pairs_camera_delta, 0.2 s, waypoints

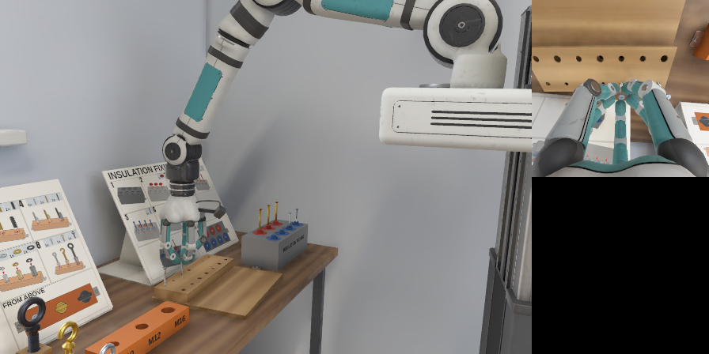R -198 187 1054, -3 99 15, -96 1 -28, 18, tips 0 -16 147, 16 -5 147, 10 14 147, -10 14 147, -16 -5 147. Base. Camera 432, 3 -99 -15

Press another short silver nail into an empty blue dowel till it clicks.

position x=+0 y=+0 z=+0 grip=-9 thumb thumb_x=+0 thumb_y=+5 thumb_z=+0 index index_x=-6 index_y=+2 index_z=-1 middle middle_x=-3 middle_y=-4 middle_z=+0 ring ring_x=+2 ring_y=-3 ring_z=+0 little little_x=+5 little_y=+2 little_z=+0 | base forward=+0 left=+0 turn_left=+0.0
